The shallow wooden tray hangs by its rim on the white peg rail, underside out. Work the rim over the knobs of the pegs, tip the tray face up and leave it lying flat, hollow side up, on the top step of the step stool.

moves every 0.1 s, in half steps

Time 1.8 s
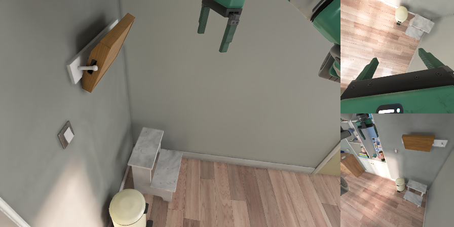C541 R533552392493600503461494592110e596530339

hold
B504500500
B515500500
B530500500
B545500500
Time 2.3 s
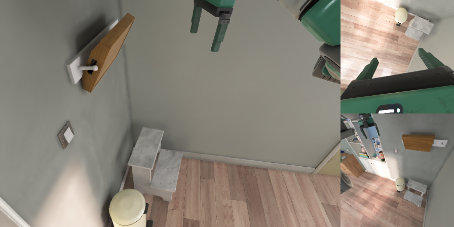C541 R526552393493600503461494592110e591530339

B556500500
B561500499
B561500499
B557500500
B550500500
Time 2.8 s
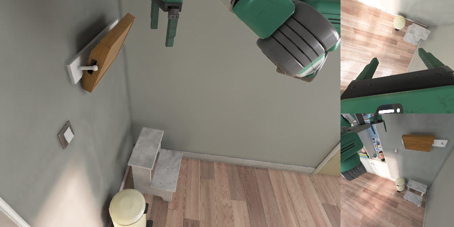C541 R495552397493600503461494592110e561530343

B538500500
B521500500
hold
hold
hold
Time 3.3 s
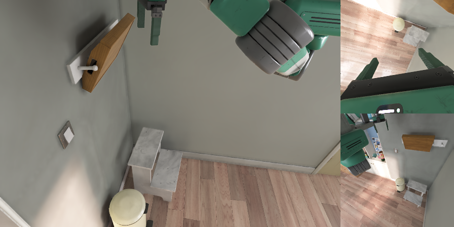C541 R488552398493600503461494592110e550530344

hold
hold
R498500505501504502500
R494502511500508504500
R489504521498518507500
R485508532498526512497
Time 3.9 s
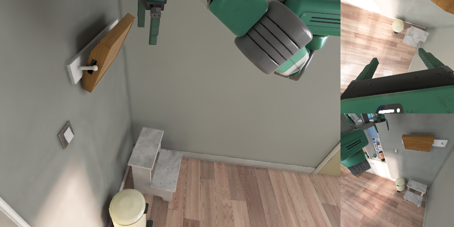C541 R487552400491599503466494594110e550530345

R482508542497532514500
R479510545498536516500
R476510548498538516500
R477510550498540518500
R477508550497540519500
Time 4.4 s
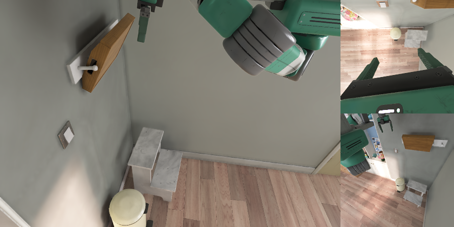C541 R482554410479598506496493600107e545533347

R477508550497538519497
R477510550498538518500
R477510552498538518500
R479510549498540518500
R479508551498540518497
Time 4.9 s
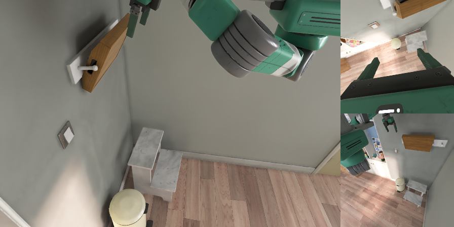C541 R476556423468594512529498596104e540537351

R479508549498538518500
R477508552498538518500
R477510552497538519500
R479510551497538519500
R479508551498538516500
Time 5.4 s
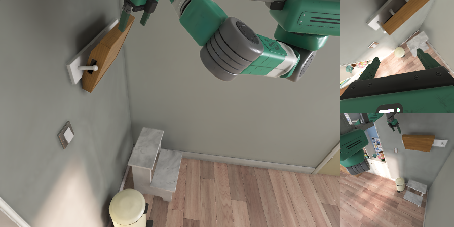C541 R471559435460589521557506582101e535541354

R479508551498538516497
R479508551498538518500
R481508550498538518500
R481508550498540518500
R479508551498540518497
